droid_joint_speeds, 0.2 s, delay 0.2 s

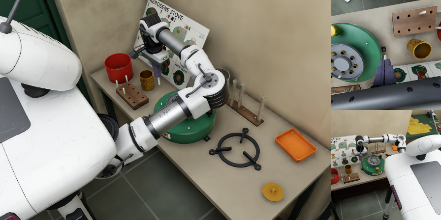R joints 17 107 -82 106 -72 92 -97, 608 292 969, 0 0 -100, -14 99 0, 0. Torso joints 579. Base. Camera 152 -546 1773, 34 59 -73, 82 -56 -8

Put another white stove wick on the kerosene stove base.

[0.50, -0.04, 0.18, 0.00, 0.02, 0.16, -0.56, 0.99, -0.001, 0.000, 0.000, 0.00]
